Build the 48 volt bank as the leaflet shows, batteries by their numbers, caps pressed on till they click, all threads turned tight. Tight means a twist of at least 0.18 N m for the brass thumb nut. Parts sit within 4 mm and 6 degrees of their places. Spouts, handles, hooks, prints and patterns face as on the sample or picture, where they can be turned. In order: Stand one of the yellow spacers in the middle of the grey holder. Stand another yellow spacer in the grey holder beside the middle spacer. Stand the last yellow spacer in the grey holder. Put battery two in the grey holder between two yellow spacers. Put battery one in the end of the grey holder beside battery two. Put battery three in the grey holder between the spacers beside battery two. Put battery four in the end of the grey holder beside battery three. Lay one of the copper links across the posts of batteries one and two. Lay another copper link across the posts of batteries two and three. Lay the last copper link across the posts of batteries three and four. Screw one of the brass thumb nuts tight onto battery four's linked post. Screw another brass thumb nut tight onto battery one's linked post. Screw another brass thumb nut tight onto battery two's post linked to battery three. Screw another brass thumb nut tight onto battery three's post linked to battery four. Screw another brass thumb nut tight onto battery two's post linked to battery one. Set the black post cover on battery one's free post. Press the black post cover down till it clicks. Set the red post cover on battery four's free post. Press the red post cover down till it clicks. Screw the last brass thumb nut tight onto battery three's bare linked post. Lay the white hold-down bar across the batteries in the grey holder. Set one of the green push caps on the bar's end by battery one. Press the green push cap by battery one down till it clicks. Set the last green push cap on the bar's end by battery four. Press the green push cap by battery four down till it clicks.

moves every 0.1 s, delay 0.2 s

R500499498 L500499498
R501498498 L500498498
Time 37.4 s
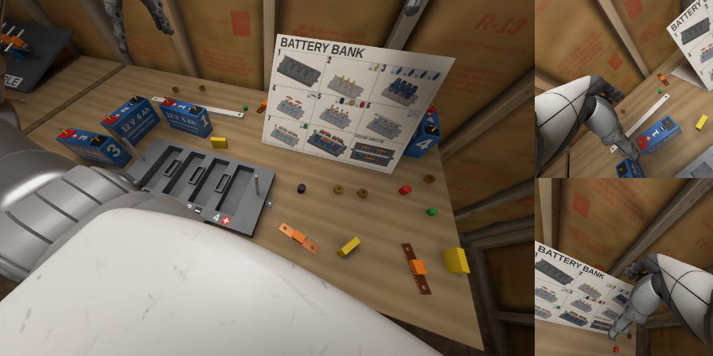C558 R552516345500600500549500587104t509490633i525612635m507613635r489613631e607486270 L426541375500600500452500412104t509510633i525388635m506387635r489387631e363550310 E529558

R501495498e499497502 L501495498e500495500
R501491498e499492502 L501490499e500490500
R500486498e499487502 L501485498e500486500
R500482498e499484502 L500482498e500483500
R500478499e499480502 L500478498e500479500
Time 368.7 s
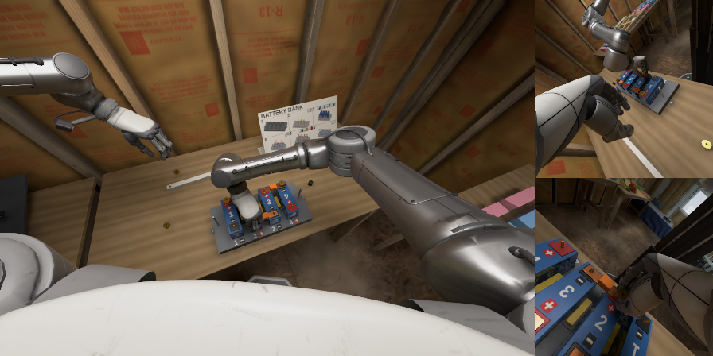C555 R485656313501600501535500406012t516537633i524567635m500562633r489544568e556579322 L408604346501600499400501506028t515471634i526427636m507428635r489457571e353519277 E505555

R500499497500558501500t504542477i497476489r500501497
R500499498500558501500t503536482i496480492m504484492r500501497
R500499498500557501500t501529487i495485494m506488494r500501497
R500499499500557501500t500525490i499484495m505489495r500501497
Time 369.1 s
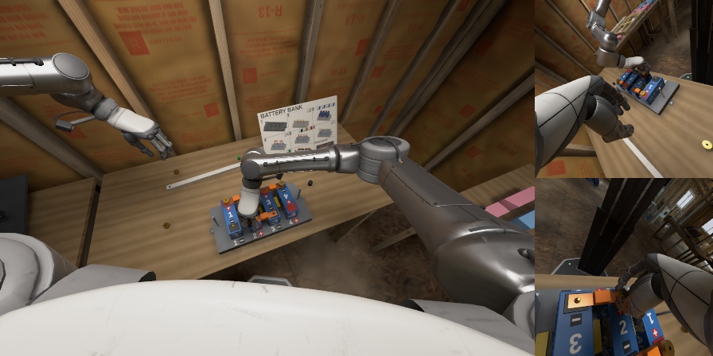C555 R484656312501600500455501411011t516537633i525566635m500563633r489544564e577584317 L407604346501600500400501506028t515471634i526427636m507428635r489457571e353519277 E505555

R500499498500557502500t499522491i496486495m501489495
R500500498501557502500t498519493i496488496m501491496r500501498e531552451
R500499498501557501500t498516494i496490496m501492497r500501499
R500499498501558501500t498518494i497489496
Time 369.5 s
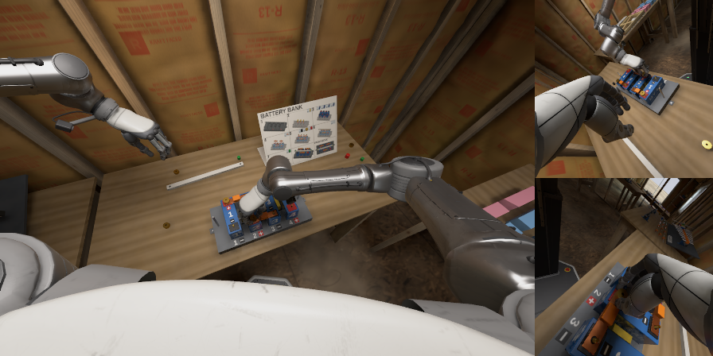C555 R484656313501600499407501463014t516536633i527566635m505565635r489545561e591591309 L407604346501600500400501506028t515471634i526427636m507428635r489457571e353519277 E505555

R499499499502558500500t499525491i496486495m501489496
R500499499502558500500t500531487i496483493m501486493
R500499499501558500500t501534485i496482493m500485493
R501499499501547500500t500518494i498491497m500492497
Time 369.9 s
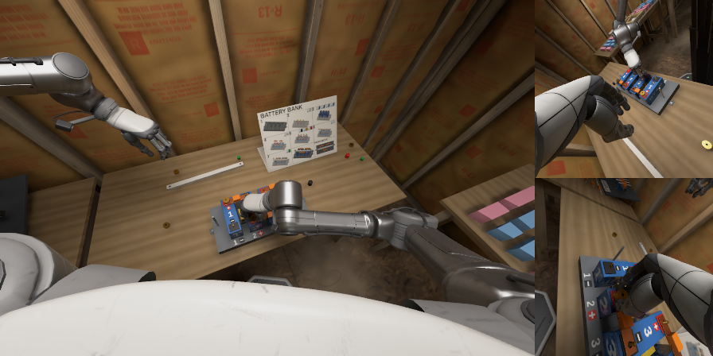C555 R484656313500600499409501542015t516535634i526566635m506566635r489546560e591618284 L407603346501600500400501506028t515471634i526427636m507428635r489457571e352519277 E505555

R501499499501527499500t500499500i501500500m499500500
R501499500501511499500i500501500m500501500
R501499500501503499500t500499500
Ri499501500m500501500
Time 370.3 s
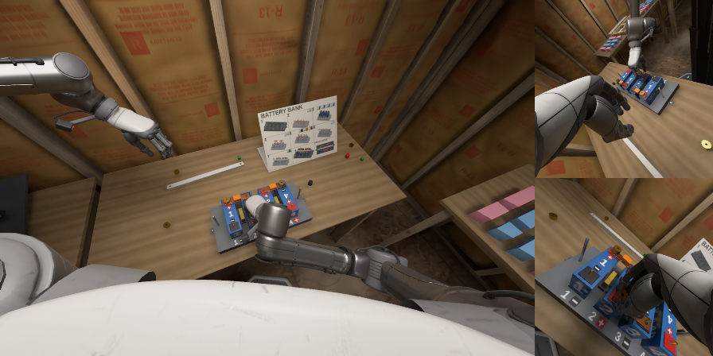C555 R484656313499600499453500588016t516534634i527566635m506566635r489546560e577634265 L407604347501600500400501506028t515471634i526427636m507428635r489457571e353519278 E505555

Rt500500499i499501500m500502500
Rt500497500i500504500m500504500
hold
Rt500498500
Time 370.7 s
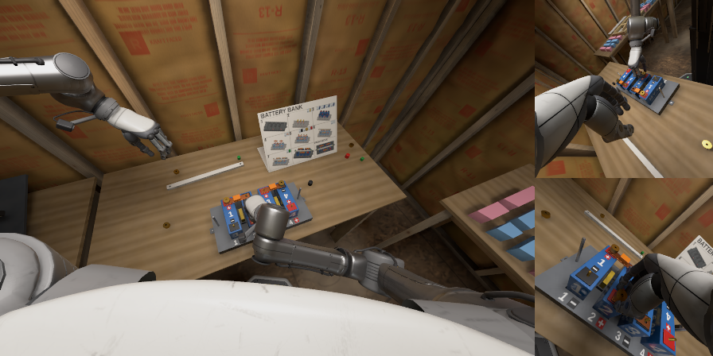C555 R484655313500600500455500589021t515532634i527568635m506567635r489546560e575634264 L407604346501600500400501506028t515471634i526427636m507428635r489457571e353519278 E505555

R501499499500496500500i499501500m500502500r500498505
R501499499500488500500i499501500m501502500
R501500499500477500500r500500507
R501500499500467500500r500499506
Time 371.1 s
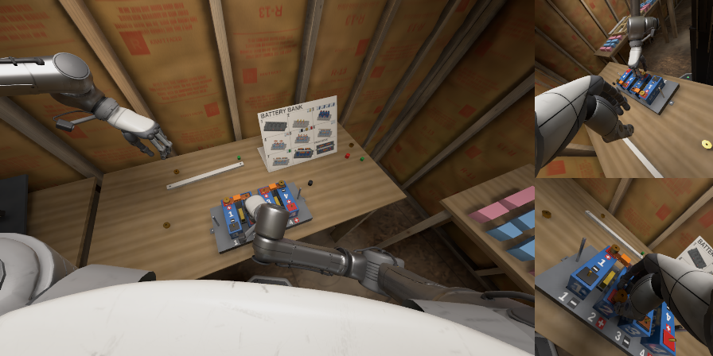C555 R484655313500600500453500588026t515529634i527572635m506571635r489546561e576634265 L407604346501600500400501506028t515471634i526427636m507428635r489457571e353519278 E505555

R502499499500461500500r500499505e536467542
R502498499500459501500r500499504
R501498499499463501500t500499501
R501498499499471501500r500500501
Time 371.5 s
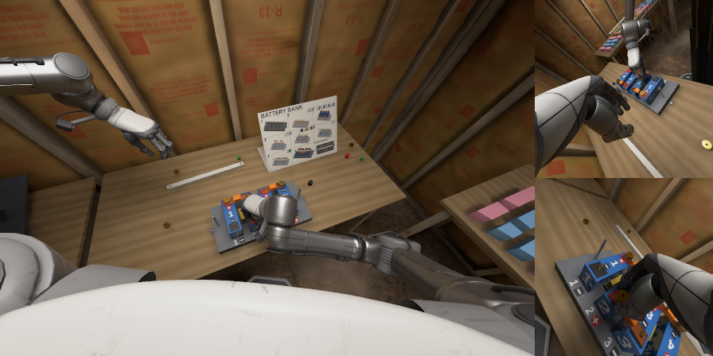C555 R484656313501600501417500555027t515529634i526572635m507573635r489544570e590621281 L407603346501600500400501506028t515471634i526427636m507428635r489457571e353519278 E505555

R501499499499482501500t500502500i500497500m500497500
Rt501505500i500495500m500496500
R502500501500497500500m500496500
Rt501505500i500495500m500496500
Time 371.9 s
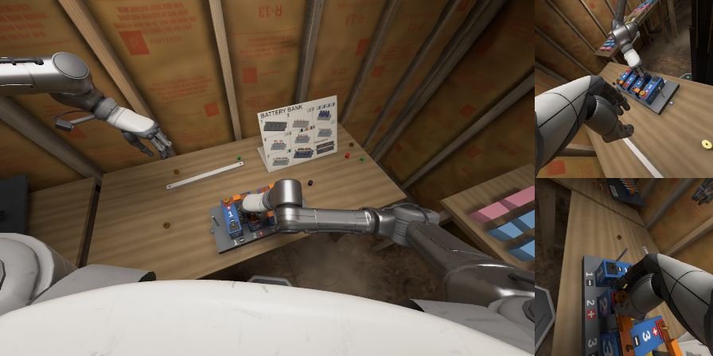C555 R484655312500600500403500524028t515528634i526572635m507572635r489544571e594612290 L407603346501600500400501506028t515471634i526427636m507428635r489457571e353519277 E505555

Rt500499500i500495500m500496500
Ri499500500m500495500
R500500498t501514496i498494498m500495498r500500499
Rt503526492i498490496m500491496r500500497
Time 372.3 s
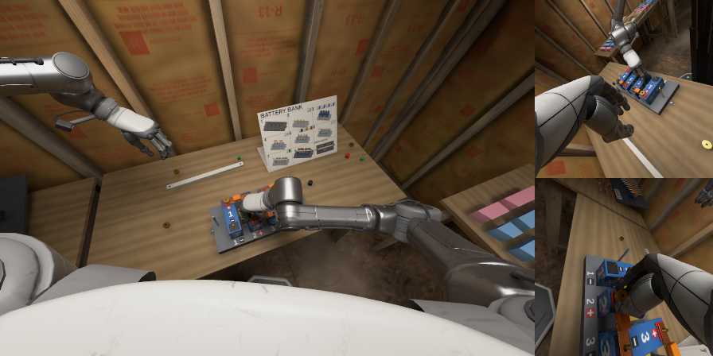C555 R484655313500600500402500521020t515532635i526567636m507568635r489544571e594611291 L407603346501600499400501506028t515471634i526427636m507428635r489457571e353519277 E505555

R501500499500511500500t503528490i498488496m499491495
R501499499500529500500t503527490i498488496m499490495r500500497
R501499499500543500500t503528489i498487495m499488494r500500497
R500499499501548500500t503531488i497484494m500487494r500500497
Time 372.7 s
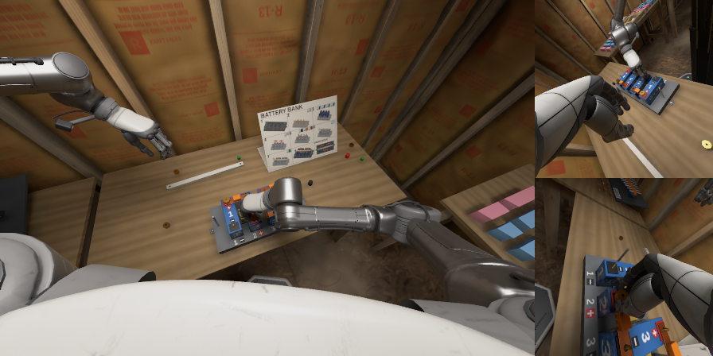C555 R484656313500600500405500531016t516534634i526566635m506566635r489544568e592617285 L407603346501600499400501506028t515471634i526427636m507428635r489457571e353519277 E505555

R500499499501539500500t504534485i496482493m500485493r500500497
R501499499501521500500t504535485r500501497
Rt504535485r500501497
Rt504535485r500501497
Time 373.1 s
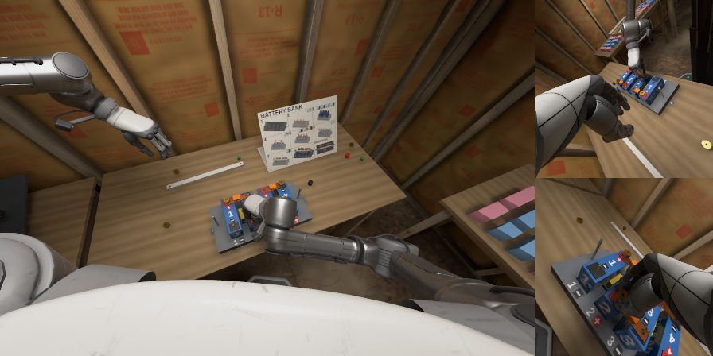C555 R484656313500600500434500575016t516534634i527566635m507566635r489544565e582629271 L407603346501600500400501506028t515471634i526427636m507428635r489457571e353519278 E505555

Rt504535484
Rt504535484r500501498
Rt504535484
Rt504535485r500501499
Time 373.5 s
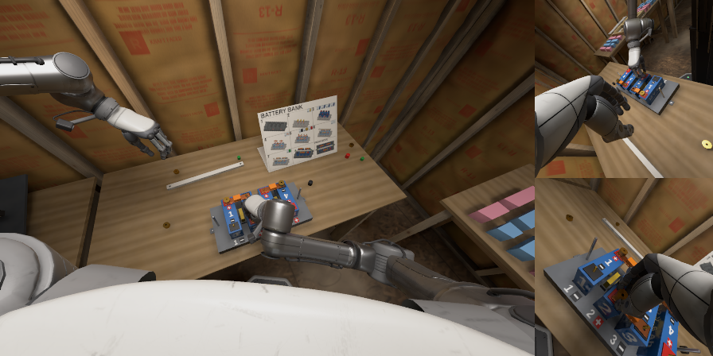C555 R484656313500600500438500579016t516534634i526566635m507566635r489546561e581630269 L407603346501600500400501506028t515471634i526427636m507428635r489457571e353519278 E505555

Rt503535485
R501499499500513500500t503535485
R501500499500534500500t503535485
R500499498500538500500t503535484i497481492e457518472
R499499498501523500500t503535484
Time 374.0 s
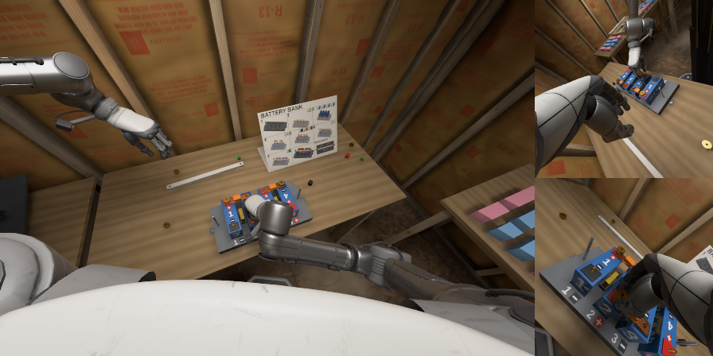C555 R484656313500600500456500590016t516534634i526566635m507565634r489546560e574634263 L407603346501600499400501506028t515471634i526427636m507428635r489457571e352519277 E505555

Rt503535484i496480492m499487494
R500500499500502500500t503535484m499491496
Rt503534485
R499499499t503534485i495479492m500492497
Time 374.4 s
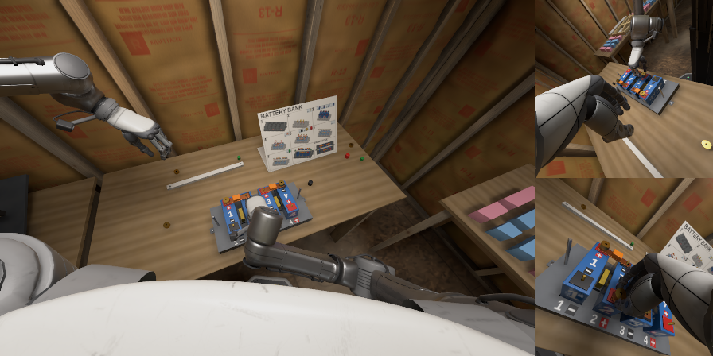C555 R485656313500600500474500597013t516535634i527567636m506561633r489546560e569637260 L407604347501600500400501506028t515471634i526427636m507428635r489457571e353519278 E505555

Rt503534485m500493497
Rt503535485
Rt503534484
Rt501518494i498489496m500496498
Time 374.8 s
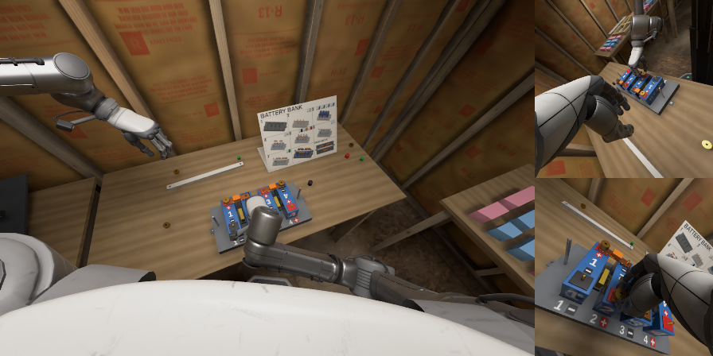C555 R484656313500600500474500597013t516535634i527568636m506561633r489546560e568637260 L407604347501600500400501506028t515471634i526427636m507428635r489457571e353519278 E505555

Rt500499500i500499500m501500500
Ri500501500m500501500
hold
Rt500501500i499501500m500501500
Rt500500499i500501500m500502500
Rt500497499i500505499m500506500r500500501
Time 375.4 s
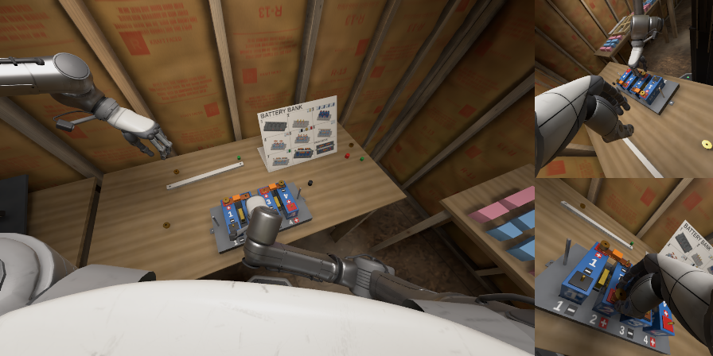C555 R484656313500600500475500597018t515532634i527569636m506562633r489546560e568637260 L407604346501600499400501506028t515471634i526427636m507428635r489457571e353519278 E505555

Rt499496499i499506499m501510501r500498505
Rt499496500i499503500m501511502r500499506
Rt500499501i499500500m501508502r500499506
R501496499m500502501r500499506
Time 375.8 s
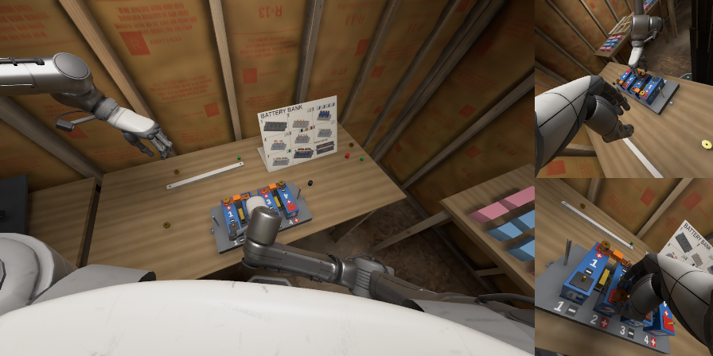C555 R484656313500600500475500597029t515528633i526574635m506572634r489545564e568637260 L407604346501600500400501506028t515471634i526427636m507428635r489457571e353519278 E505555

R502489499m500499500
R509483501500498500500m500498500r500499503
R521483503500495500500
R535485506500493500500r500500501
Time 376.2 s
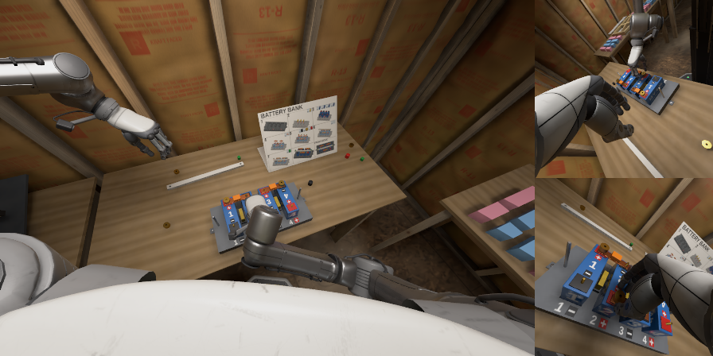C555 R485653313500600500475500597029t515528634i526573635m507574635r489544570e568637260 L407604346501600500400501506028t515471634i526427636m507428635r489457571e353519278 E505555

R546488509500492500500e547488506
R552491511500491500500e556483504
R554493511500490500500e559479500
R553494511500490500500e558476496
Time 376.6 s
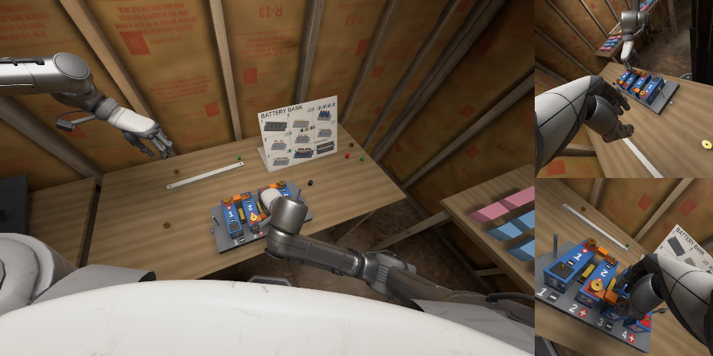C555 R502647317500600500463500593029t515528634i526573635m507573635r489544571e587631262 L407603346501600500400501506028t515471634i526427636m507428635r489457571e353519278 E505555

R553494511500490500500e557471494
R553493510500491500500e557467492
R553493510500491500500
R554494511501490500500
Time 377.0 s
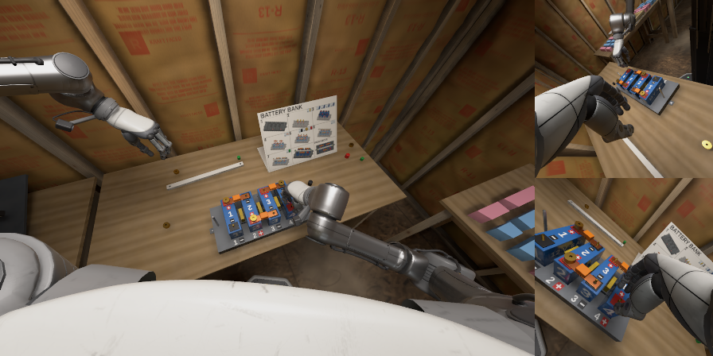C555 R521645321500600500451500587029t515528634i526573635m507573635r489544571e605624260 L407603346501600500400501506028t515471634i526427636m507428635r489457571e353519278 E505555

R554494511501490500500
R554494511500491500500
R553494511500491500500
R553494511500491500500
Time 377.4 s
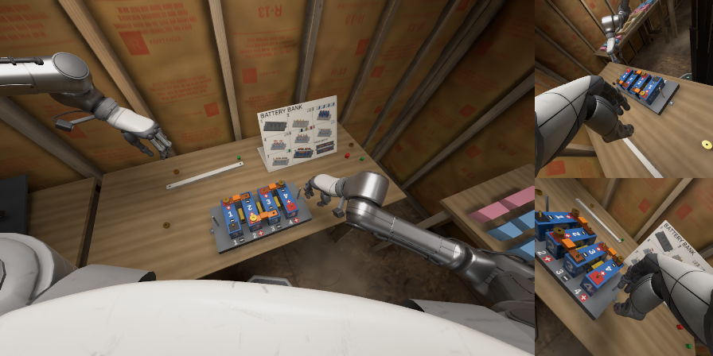C555 R543643326500600500439500579029t515528634i526573635m507573635r489544571e627607255 L407603346501600500400501506028t515471634i526427636m507428635r489457571e352519278 E505555

R553494511500490500500
R552493510500491500500
R550493510500491500500
R542495508500493500500
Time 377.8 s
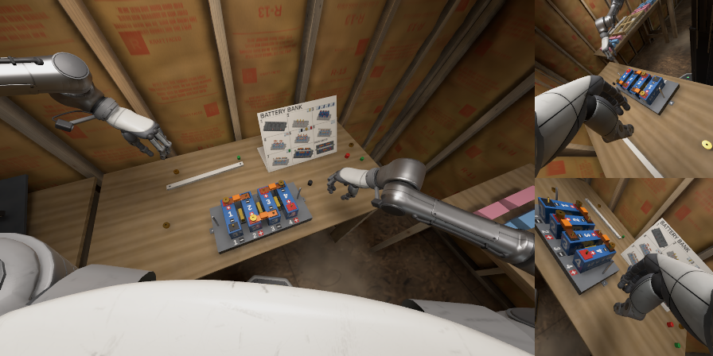C555 R565640331500600500429500570029t515528634i526573635m507573635r489544571e642585251 L407603346501600500400501506028t515471634i526427636m507428635r489457571e352519278 E505555

R531496506500495500500
R518498503500497500500
R507498501
hold
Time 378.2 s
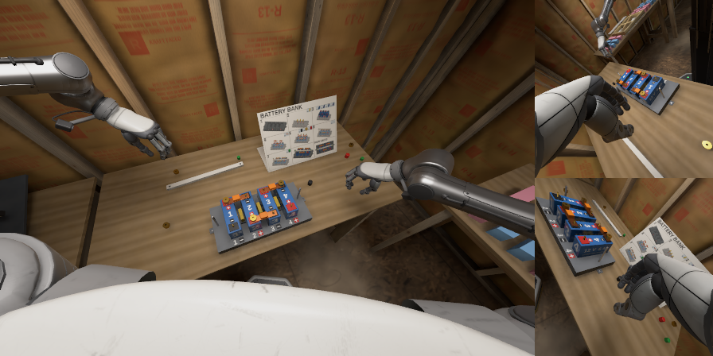C555 R581638335500600501423499563029t515528634i526573635m507573635r489544571e648568249 L407603346501600500400501506028t515471634i526427636m507428635r489457571e352519278 E505555

hold
R500500498
L500500500500499501500
L497503505500496502500
L493508515500491503500e501508508
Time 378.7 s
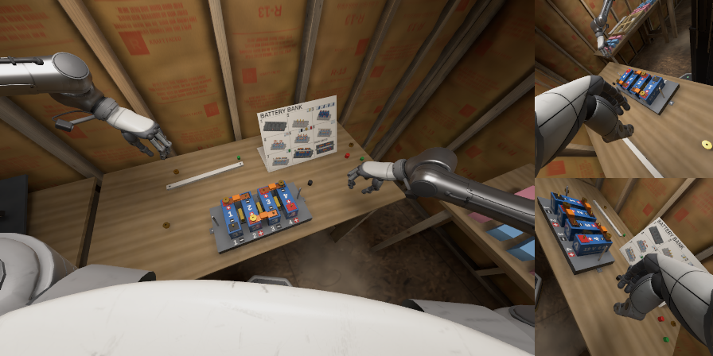C555 R582638335500600501422499563029t515528634i526573635m507573635r489544571e649567249 L407603346501600500400501506028t515471634i526427636m507428635r489457571e352519278 E505555

L488514526500485505500e501514511
L484520536501480506500e502520516
L479524543501475505500e502526517
L476528546502470504500e501531514
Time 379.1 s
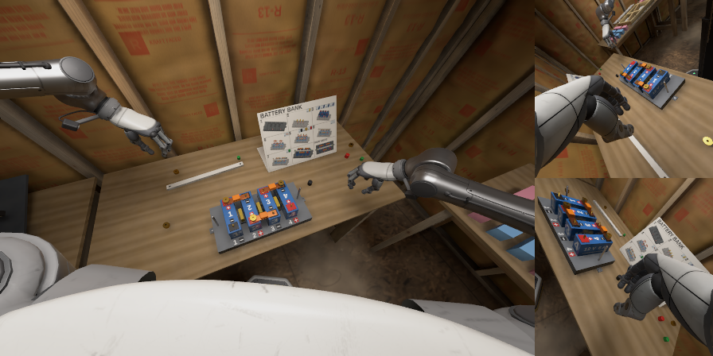C555 R582638335500600501422499563029t515528634i526573635m507573635r489544571e649567249 L403608355495600498401495490028t515471634i526427636m507428635r489457571e353524282 E505555

L473531546503467502500e500537511
L471533542504466500500e500539509
L470533536504467498500e499540504
Re499502503 L470531529504470497500e500540500
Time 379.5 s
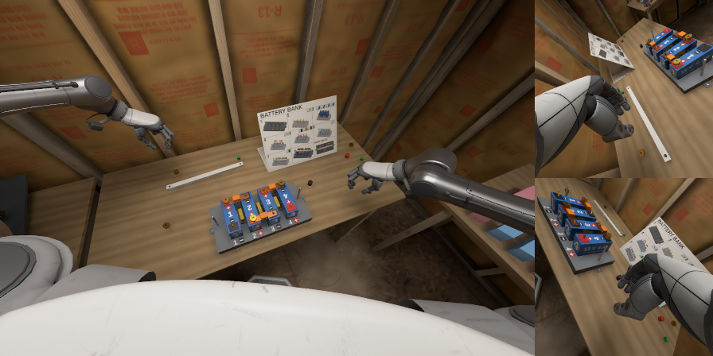C555 R582639335500600501422500563029t515528634i526573635m507573635r489544571e649567248 L393620374492600496414491450028t515471634i526427636m507428635r489457571e353538286 E505555

R500499499 L471527522504473497500e500536498
L475522514504478497500e500529497
L482515507503485497500e500520497
L490509502502492499500e500513498
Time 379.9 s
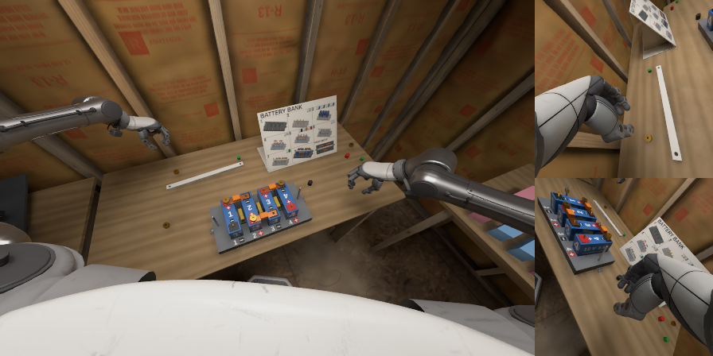C555 R582639335500600501422500563029t515528634i526573635m507573635r489544571e649567248 L381633385498600497441497419028t515471634i526427636m507428635r489457571e353552285 E505555

hold
hold
L501498499501500500500
hold
